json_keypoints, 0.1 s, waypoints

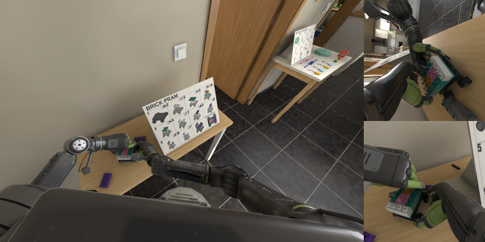R 315 280 792, -9 72 -68, 99 12 1, 50, tips 17 3 125, 16 94 126, 7 44 66, -10 41 59, -21 41 53. L 346 327 835, 54 6 -84, -11 99 0, 38, tips 12 -10 124, 14 -82 125, 6 -45 63, -10 -42 56, -22 -41 51. Base. Camera 91 9 1424, 59 7 -80, 11 -99 0
{"right": {"points": [325.0, 193.1, 874.5, 279.7, 275.6, 792.2, 349.4, 284.4, 792.6], "thumb": [16.6, 3.4, 124.5], "index": [16.3, 93.7, 125.8], "middle": [6.6, 43.8, 66.0], "ring": [-9.9, 41.3, 59.1], "little": [-21.5, 40.9, 53.2]}, "left": {"points": [280.9, 319.6, 934.8, 343.2, 356.1, 834.6, 349.5, 298.0, 834.4], "thumb": [12.0, -9.8, 124.0], "index": [13.7, -81.7, 125.1], "middle": [6.5, -44.8, 62.9], "ring": [-9.7, -42.5, 56.1], "little": [-21.8, -41.4, 51.1]}, "base": [0.0, 0.0, 0.000]}

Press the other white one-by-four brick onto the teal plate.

{"right": {"points": [325.1, 192.9, 870.0, 286.1, 275.2, 786.9, 341.8, 282.9, 787.4], "thumb": [13.1, 10.0, 124.8], "index": [15.1, 86.5, 126.5], "middle": [6.6, 43.5, 66.4], "ring": [-10.0, 41.4, 59.0], "little": [-21.2, 41.0, 53.1]}, "left": {"points": [281.2, 319.1, 933.4, 342.1, 348.5, 831.9, 347.1, 305.0, 831.7], "thumb": [17.1, -40.8, 119.0], "index": [17.7, -54.7, 120.1], "middle": [6.5, -44.9, 62.9], "ring": [-10.7, -42.3, 55.8], "little": [-21.0, -40.6, 51.1]}, "base": [-0.1, 0.0, 0.000]}
